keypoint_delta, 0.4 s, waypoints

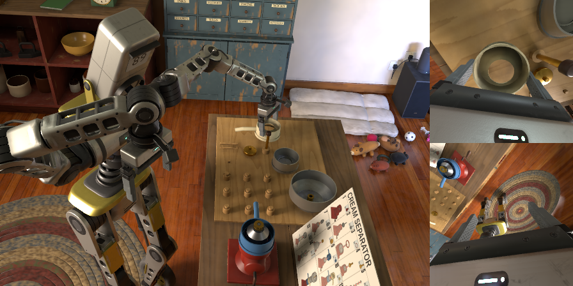R -119 706 675, 0 100 0, -57 0 -82, 110. L 284 1180 1471, 11 99 -8, -57 0 -82, 106. Base. Camera 2036, 3 66 75, 100 -4 0

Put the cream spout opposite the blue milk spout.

R500500500 L529370452513499501489499503 B500500500
